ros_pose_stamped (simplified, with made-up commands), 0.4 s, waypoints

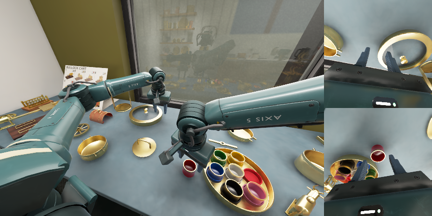R 351 67 73, 21 -5 -98, 25 97 1, 62. L 555 298 92, 20 4 -98, -20 98 -1, 46. Base. Camera 108 44 415, 75 41 -51, 48 -88 0
right_pose: {position: {x: 0.3506, y: 0.0665, z: 0.0726}, orientation: {x: 0.128, y: 0.986, z: -0.011, w: 0.106}}
right_gripper: {position: 0.0616}
left_pose: {position: {x: 0.5550, y: 0.2982, z: 0.0916}, orientation: {x: -0.100, y: 0.990, z: 0.008, w: 0.103}}
left_gripper: {position: 0.0461}
base: {forward: 0.0000, left: 0.0000, turn_left: 0.000}

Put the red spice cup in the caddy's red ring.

right_pose: {position: {x: 0.3508, y: 0.0657, z: 0.0729}, orientation: {x: 0.128, y: 0.986, z: -0.010, w: 0.106}}
right_gripper: {position: 0.0622}
left_pose: {position: {x: 0.5793, y: 0.4239, z: 0.0858}, orientation: {x: -0.170, y: 0.980, z: 0.018, w: 0.102}}
